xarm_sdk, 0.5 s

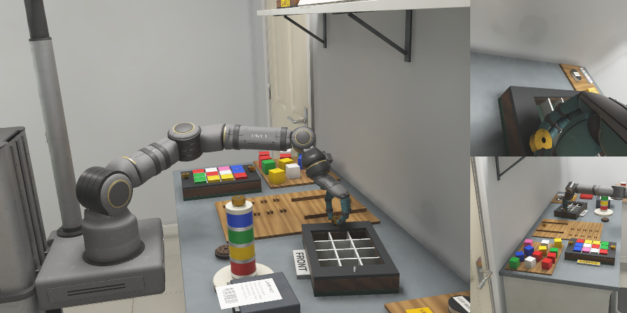R 624 -18 979, 0 0 -100, 42 -91 0, 18, tips 6 23 104, 18 53 105, 3 54 105. Base. Camera 222 -1111 1493, 13 95 -28, 99 -16 -7
arm.set_servo_cartesian([624.2, -18.3, 978.8, 179.8, 0.1, 24.9])
arm.set_gripper_position(190)
arm.move_thumb(6.1, 23.0, 103.8)
arm.move_index(17.6, 53.3, 104.7)
arm.move_middle(3.1, 53.9, 105.3)
base.move(0.0, 0.0, 0.0)

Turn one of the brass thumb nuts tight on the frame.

arm.set_servo_cartesian([623.6, -19.7, 979.3, 179.9, 0.2, 4.2])
arm.set_gripper_position(29)
arm.move_thumb(19.7, 48.2, 93.6)
arm.move_index(16.7, 40.4, 99.9)
arm.move_middle(3.6, 45.0, 102.0)
base.move(0.0, -0.2, 0.0)
